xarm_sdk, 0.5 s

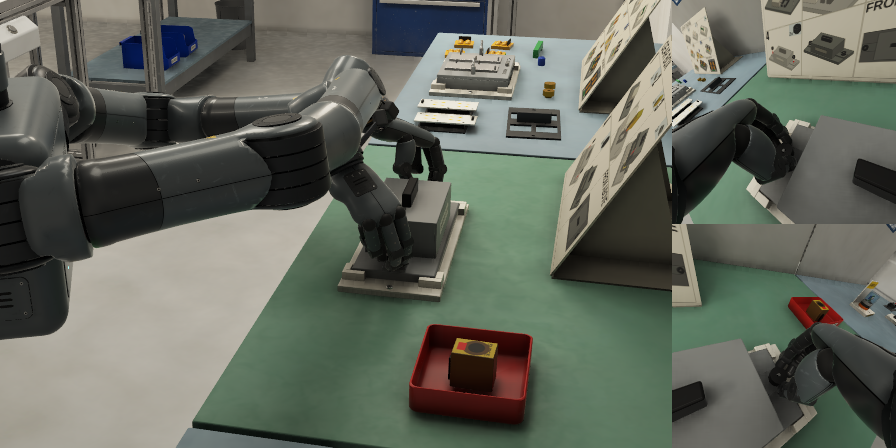R 557 51 47, 24 6 -97, 25 -97 0, 12, tips 8 32 123, 25 62 125, 6 60 124, -13 41 63. L 663 277 45, 11 -22 -97, -89 -45 0, 15, tips 17 -31 122, 25 -61 123, 6 -63 122, -13 -40 62. Base. Camera 237 -1214 666, 17 90 -40, 98 -19 -1
right.set_servo_cartesian([557.5, 51.4, 46.9, -180.0, -14.2, 14.6])
right.set_gripper_position(110)
right.move_thumb(7.7, 32.3, 122.6)
right.move_index(24.9, 62.4, 125.1)
right.move_middle(5.6, 59.9, 124.0)
right.move_ring(-13.2, 40.7, 63.0)
left.set_servo_cartesian([663.1, 276.6, 44.6, -180.0, -14.2, -63.0])
left.set_gripper_position(133)
left.move_thumb(16.8, -30.7, 122.5)
left.move_index(24.9, -61.5, 122.8)
left.move_middle(5.6, -63.1, 122.5)
left.move_ring(-13.2, -40.1, 62.3)
base.move(0.0, 0.0, 0.0)

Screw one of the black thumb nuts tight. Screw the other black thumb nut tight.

right.set_servo_cartesian([563.2, 53.1, 44.8, -179.8, -14.4, 14.6])
right.set_gripper_position(78)
right.move_thumb(16.7, 34.2, 122.6)
right.move_index(24.9, 59.4, 124.1)
right.move_middle(5.6, 60.6, 124.0)
right.move_ring(-13.2, 40.7, 63.1)
left.set_servo_cartesian([666.9, 279.7, 43.3, -180.3, -14.2, -103.5])
left.set_gripper_position(5)
left.move_thumb(19.5, -62.3, 108.9)
left.move_index(23.9, -47.6, 118.2)
left.move_middle(5.6, -50.5, 118.1)
left.move_ring(-13.2, -41.1, 57.5)
base.move(0.1, 0.0, 0.0)
